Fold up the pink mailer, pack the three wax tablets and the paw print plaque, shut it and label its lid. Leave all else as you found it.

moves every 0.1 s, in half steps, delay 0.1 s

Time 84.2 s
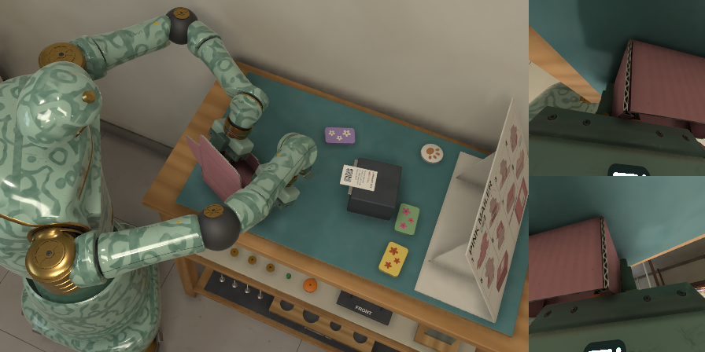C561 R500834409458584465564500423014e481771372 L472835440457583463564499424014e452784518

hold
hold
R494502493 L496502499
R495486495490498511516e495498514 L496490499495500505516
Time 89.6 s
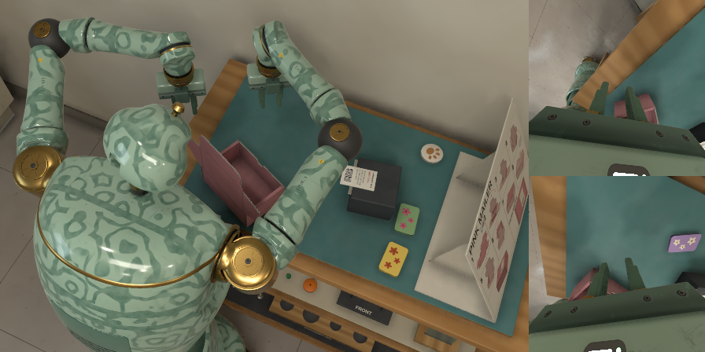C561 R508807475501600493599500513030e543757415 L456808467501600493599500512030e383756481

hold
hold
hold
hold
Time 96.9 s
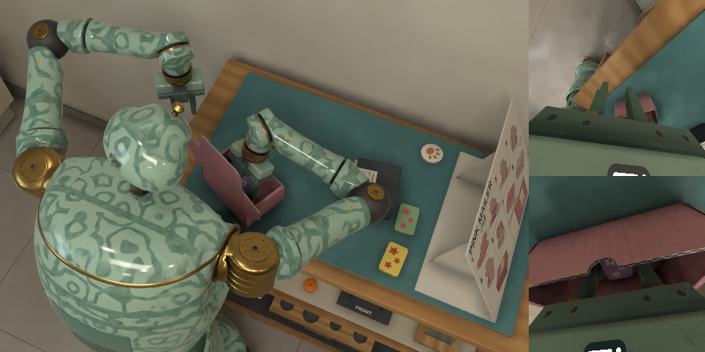C561 R489835427471593476564500423062e561791396 L455808467501600493599500513030e382756481

R500496498
R500482500
R500464500
R498444500
R500430500
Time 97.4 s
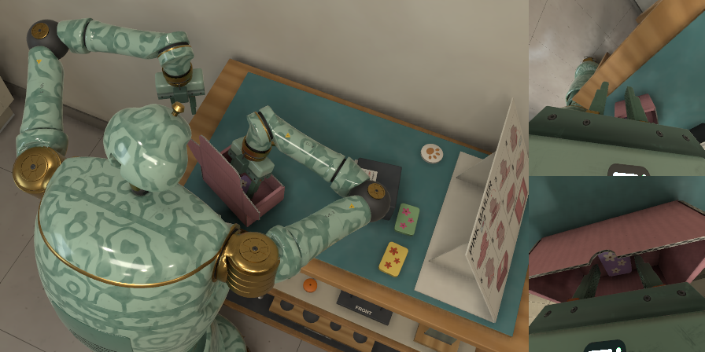C561 R489831427471593476564500423062e562790397 L455808467501600493599500513030e382756481

R505424505
R515424509502496500518
R532420511508476500500
R555418513516456498500
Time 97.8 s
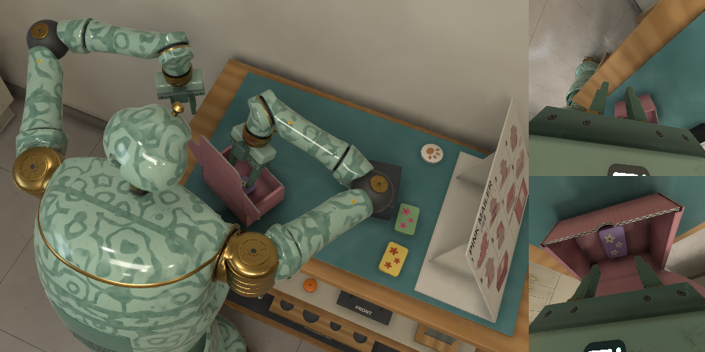C561 R490816428472593476564500424070e562781398 L455808467501600493599500513030e382756481

R585444518517446496500
R611474524517442496500
R624494527516442496500
R629498528513440495500
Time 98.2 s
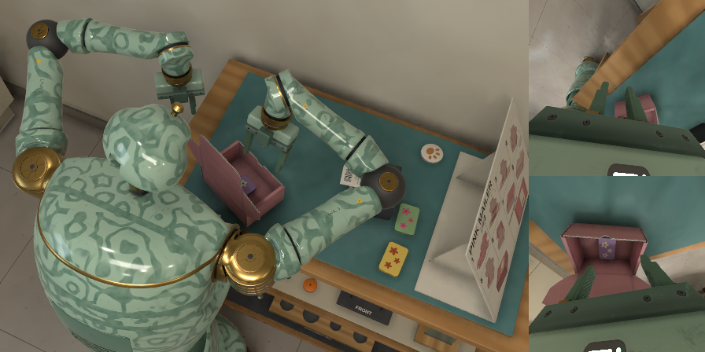C561 R506804432481596479587506451080e566767392 L455808467501600493599500513030e382756481

R629500528513440493500
R626500526511442493500
R628500526510442491500
R630500527508440490500
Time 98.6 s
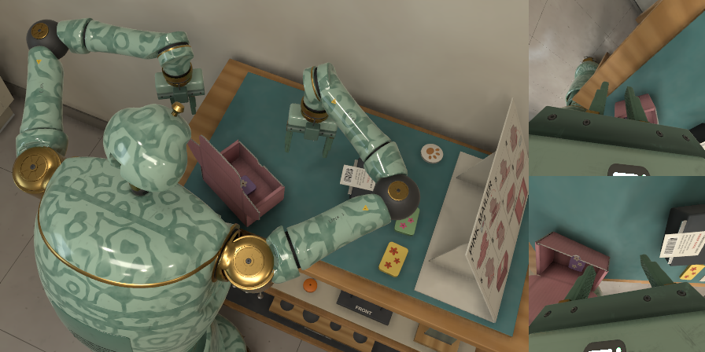C561 R532804438492598482599506492080e569759383 L455808467501600493599500513030e382756481

R629502528506438490500
R629502528503438489500
R629502528503440489500
R627500528501440487500
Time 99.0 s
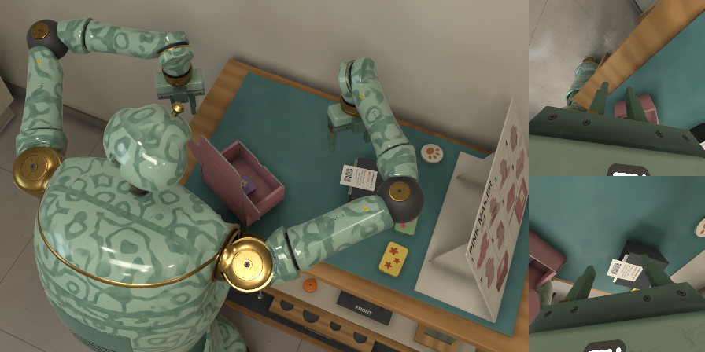C561 R559804443505599486594500535080e569754379 L455808467501600493599500513030e382756481

R629500528499440486500
R629500528497440486500
R629502528495440487500
R629504528492440485500
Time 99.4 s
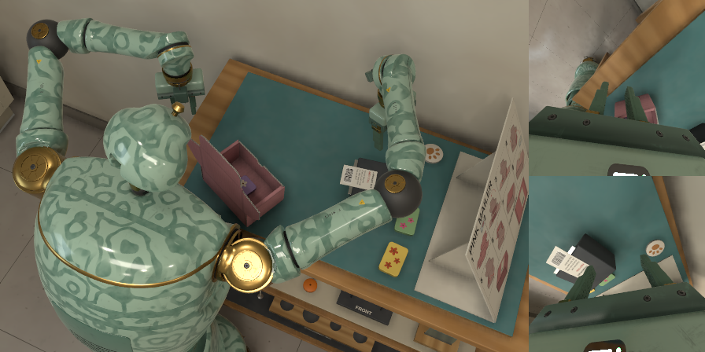C561 R585804449517598490571495571080e567752382 L455808467501600493599500513030e382756481

R625514529492442484500
R616532527490442484500
R581570517487442483500
R544598510487444483500
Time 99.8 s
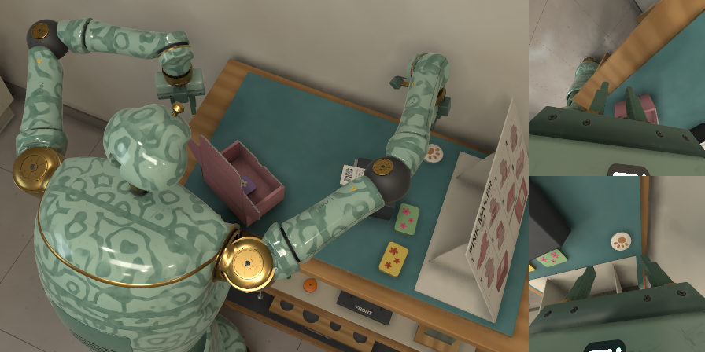C561 R611807454529596494535496594080e563757392 L455808467501600493599500513030e382756481

R517574504493464489500
R504530501
R498504500
R498500499500500498500
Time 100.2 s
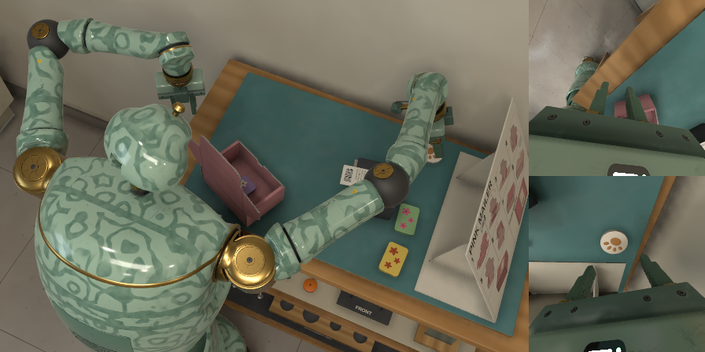C561 R617820456537593496510500600080e565764392 L455808467501600493599500513030e383756481

hold
R500506500
R498538500
R496568501
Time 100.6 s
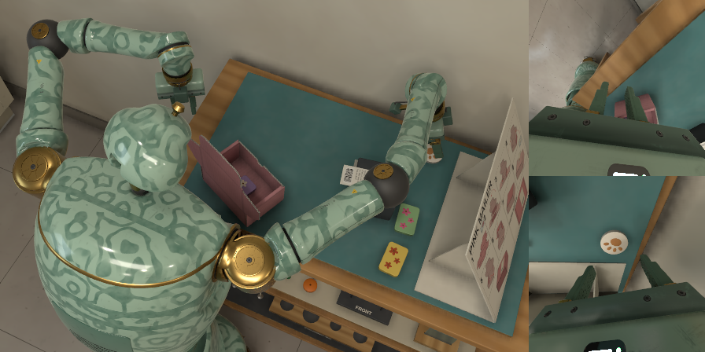C561 R617821456537593496510500600080e565764392 L455808467501600493599500513030e382756481

R498568499
R498548499
R500528498
R500516500502500500471
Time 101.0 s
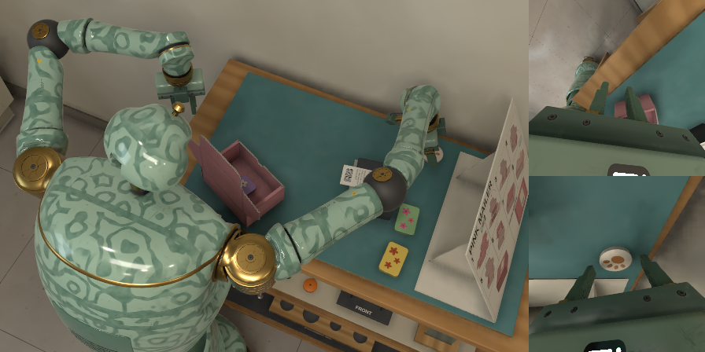C561 R616834456537593496510500600080e566770393 L455808467501600493599500513030e382756481

R500506500
hold
hold
hold
R500492498498500500494
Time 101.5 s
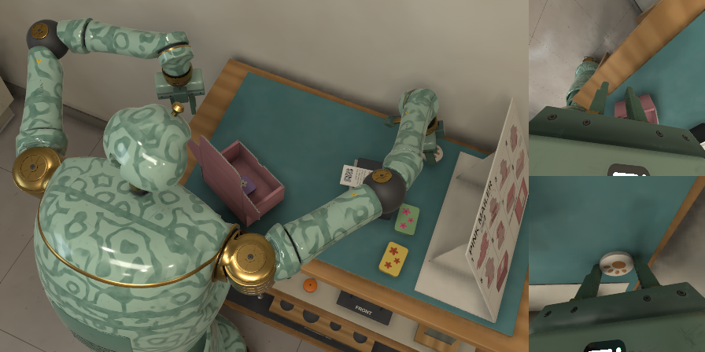C561 R616836456538593497510499600057e566771393 L455808467501600493599500513030e382756481

R500478498
R500448498
R500418498502504501500
R500392498508522506500
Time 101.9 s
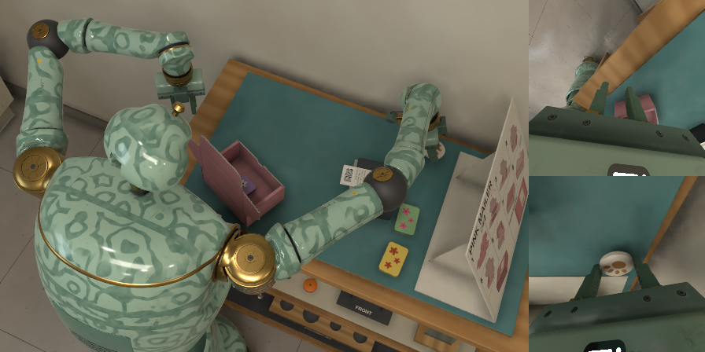C561 R616829456538593496510500600057e566769392 L455808467501600493599500513030e383756481

R495380497511544512500
R474378494512556514500
R448390490511558512500
R415424480509558512500
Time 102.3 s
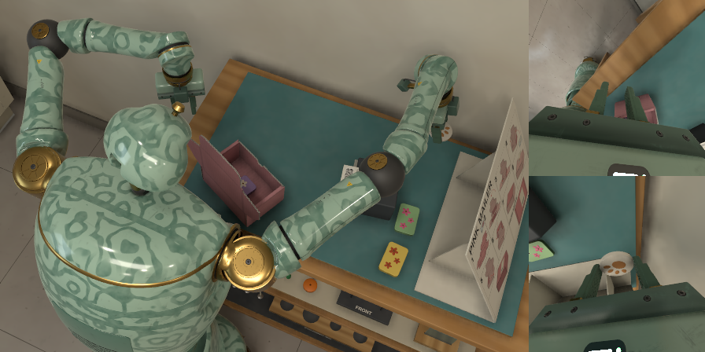C561 R613805455529596494539494592057e562758395 L455808467501600493599500513030e383756481

R388460474507560513500
R375488469505560513500
R371496470505560513500
R371500470503560514500
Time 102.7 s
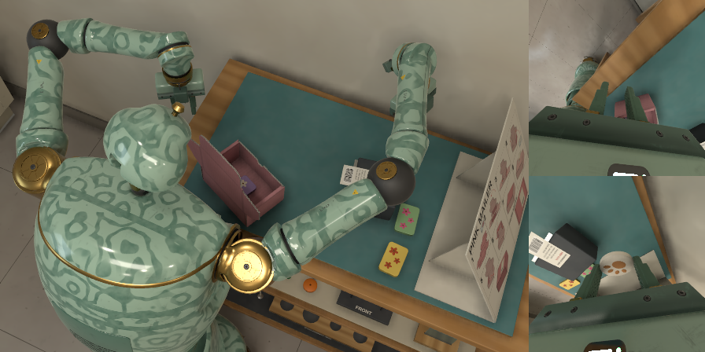C561 R590797451518598490574493567057e564749386 L455808467501600493599500513030e382756481

R371500470501562512500
R371500470499562511500
R371500470497560511500e510518491
R370500469495560512500e510524500
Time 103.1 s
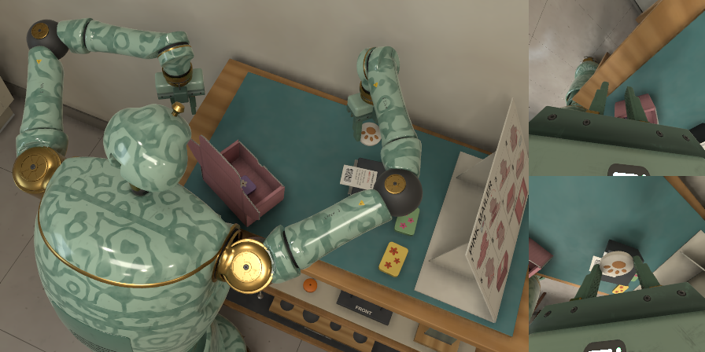C561 R564797445506599486595499530057e567749380 L455808467501600493599500513030e382756481

R370500469494560510500
R371500470492560508500
R371500470490560509500
R371500470487560507500
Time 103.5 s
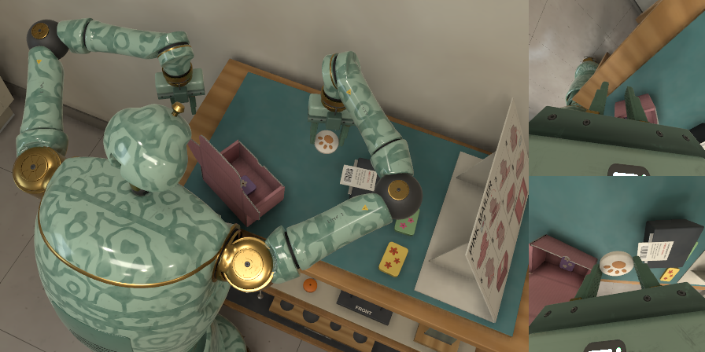C561 R538797439493598482599505487057e568754381 L455808467501600493599500513030e382756481

R369500471487560507500
R371500472485560506500
R371500470483560506500
R371500470481558505500
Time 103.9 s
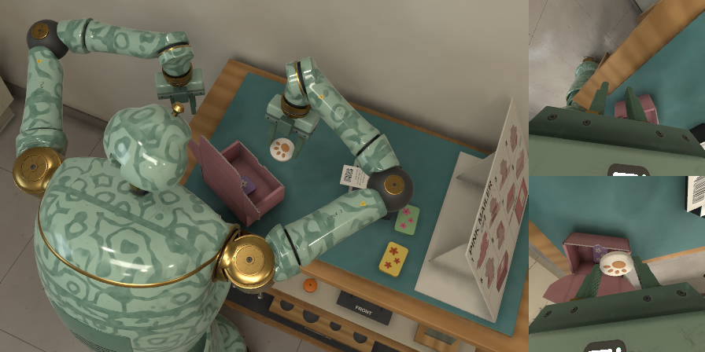C561 R512797434481596479584505447057e567761389 L455808467501600493599500513030e382756481

R378500473481554505500
R421500481487534505500
R469500491495514503500
R495500497
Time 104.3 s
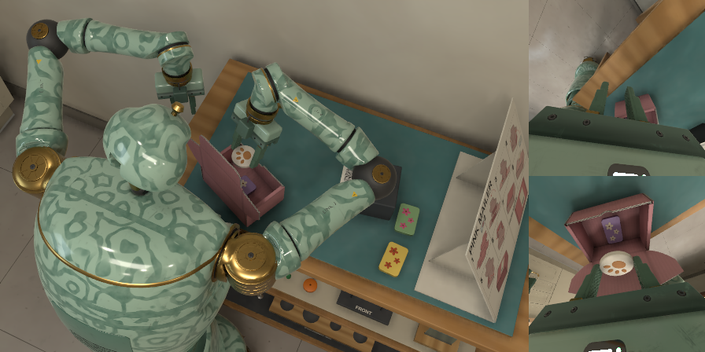C561 R492797429472593476565500424057e561769399 L455808467501600493599500513030e383756481

hold
hold
hold
R492536494
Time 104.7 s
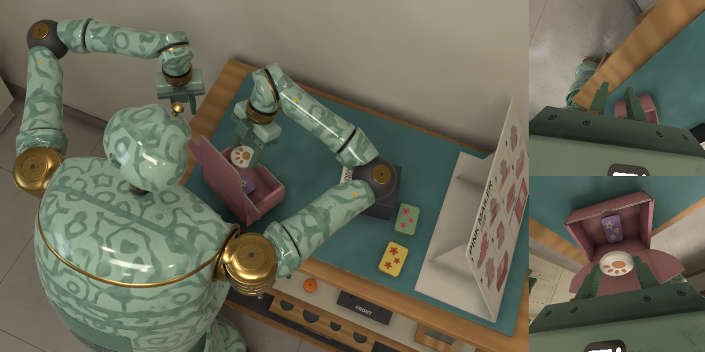C561 R492797429472593476564500423057e561770400 L455808467501600493599500513030e382756481

R487574489
R486594487e502568493
R489592488
R492592492
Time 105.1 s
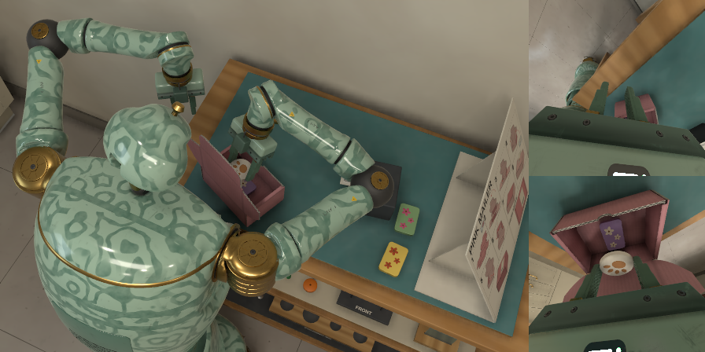C561 R490812428471593476564500423057e561779399 L455808467501600493599500513030e382756481

R495590495
R498570499
R500548500
R500528500
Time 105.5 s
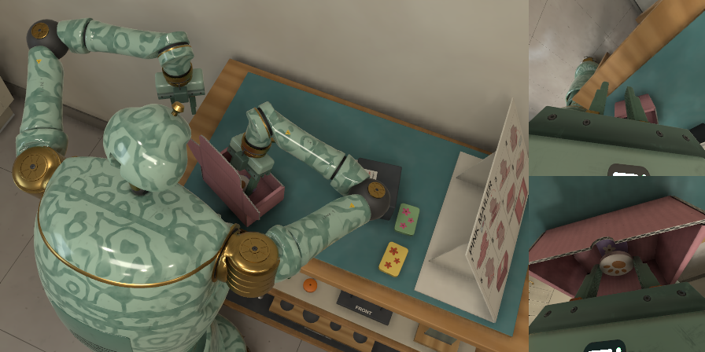C561 R489829427472593476564500423057e561789397 L455808467501600493599500513030e382756480

R500518498500500500514
R500510498
hold
hold
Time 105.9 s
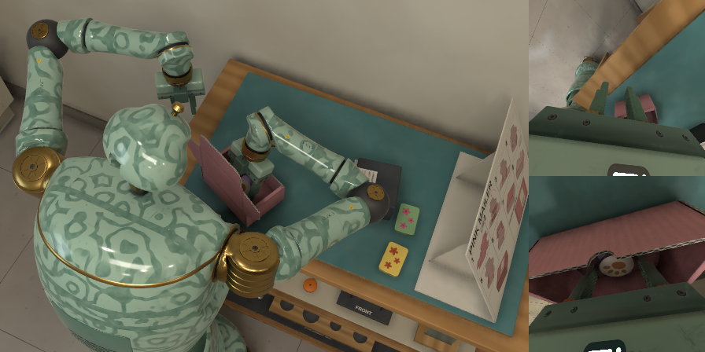C561 R489833427471593476564500423071e561791396 L455808467501600493599500513030e382756480

R500496498
R500482500
R500464500
R500448500
R500438500
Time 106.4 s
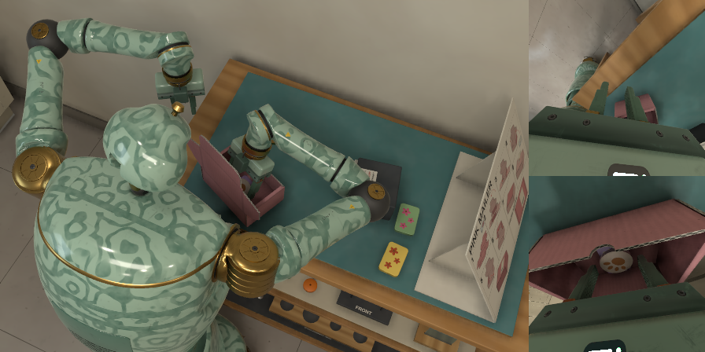C561 R489829427471593476564500423071e561790397 L455808467501600493599500513030e382756480

R505436503
R511436512
R520438532
R526438553
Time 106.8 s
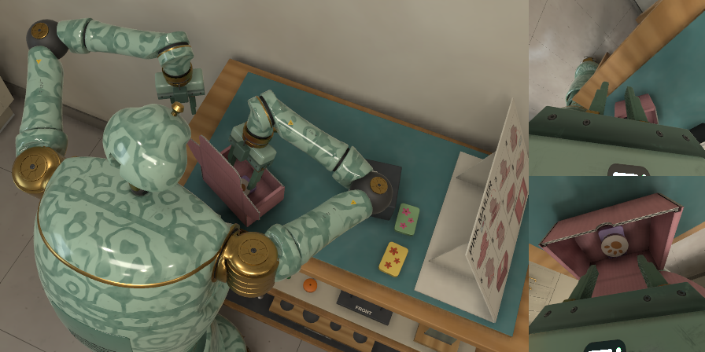C561 R490816428472593476564500423071e562782398 L455808467501600493599500513030e382756480

R529438565
R526444562
R518464539
R507486513502500500500
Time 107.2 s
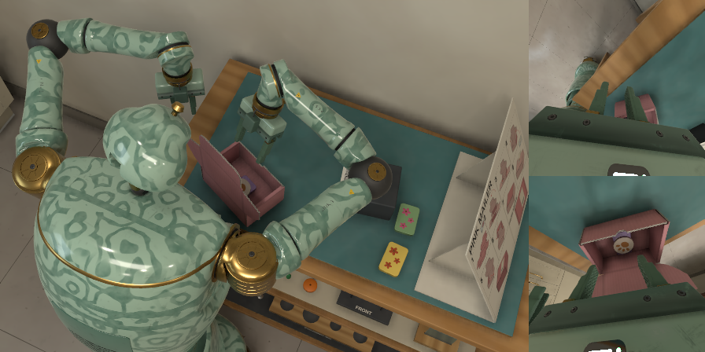C561 R496804440471593475564499423071e559772402 L455808467501600493599500513030e382756480

hold
R500500498
B500500499
B497500491
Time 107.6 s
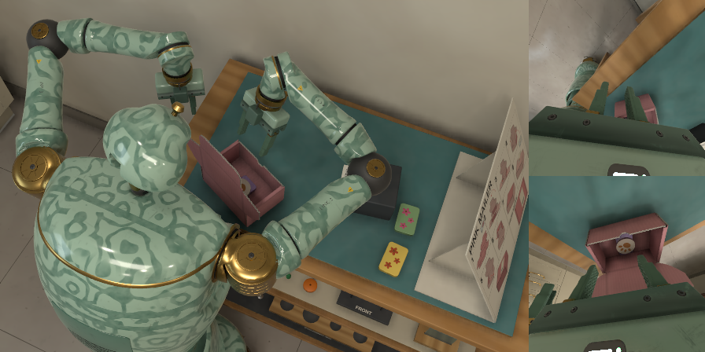C561 R497802442471593476564500423071e559770402 L455808467501600493599500513030e382756480

B492501475
B487502458
B483503444
B479504435
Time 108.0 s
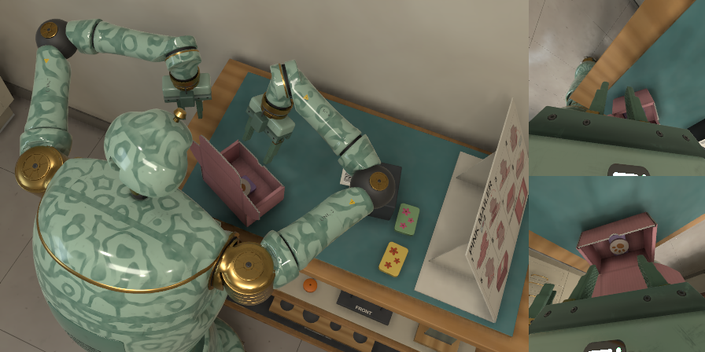C561 R501802435470593478559500419071e560770391 L461808463501600493600500506030e389756481

B478504433
B479504434
B482504443
B487503457
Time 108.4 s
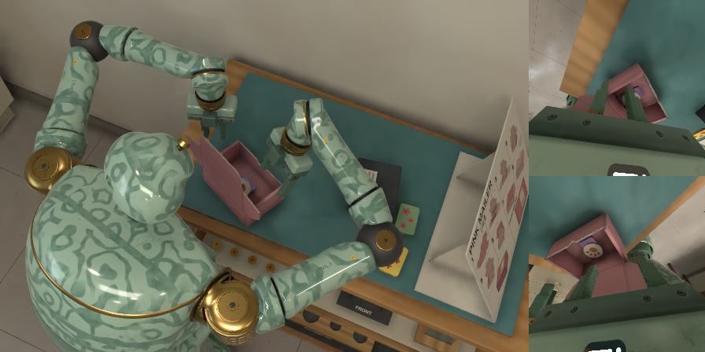C561 R510802413466593484543500410071e560770359 L476808448499600493599500487030e409756479

B492501474
hold
hold
hold
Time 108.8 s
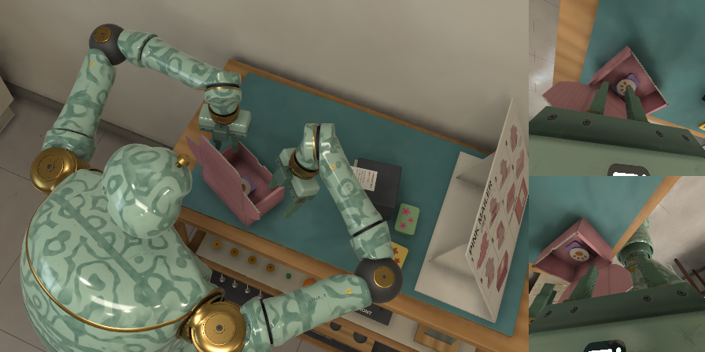C561 R512802403465593487535500406071e558770345 L482808440499600493598500479030e418756478

hold
hold
hold
hold
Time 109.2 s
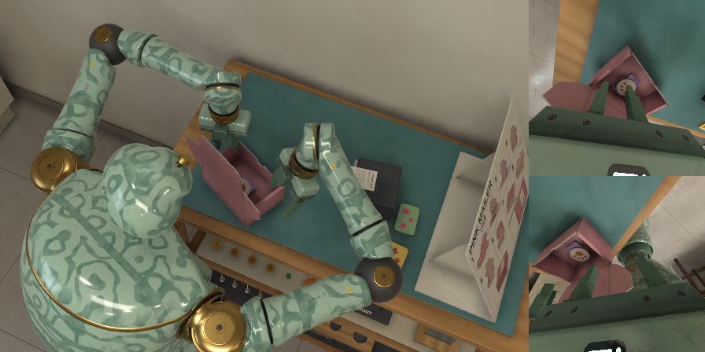C561 R512802403465593487535500406071e558770345 L482808441499600493598500479030e418756478

R546498501512468499532
R592498504527436500500
R614498504531422499500
R614500504530420497500
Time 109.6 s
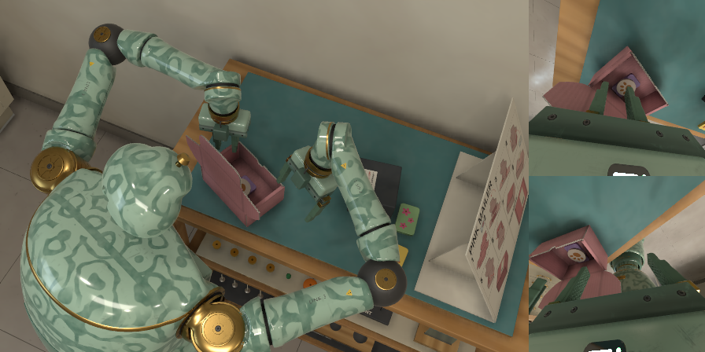C561 R524802404469594488560510421103e559766342 L482808441499600493598500479030e417756478

R615498506528418495500
R613498505526418496500
R616498504525418494500
R614498504523418492500
